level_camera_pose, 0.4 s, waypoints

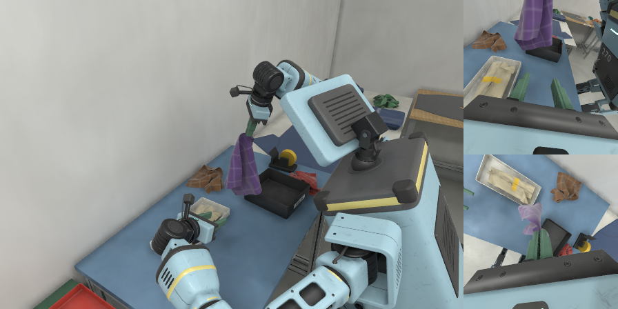R 56 456 935, -24 95 19, -13 -22 97, 2. L -55 644 717, 50 40 77, 84 0 -55, 44. Base. Camera 821, 0 50 86, 100 1 0
R514614484476595519487478597002 L486661429550540577584500445044 B500500500

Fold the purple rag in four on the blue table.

R514615483480597516510486599004 L490663432550540577584500445044
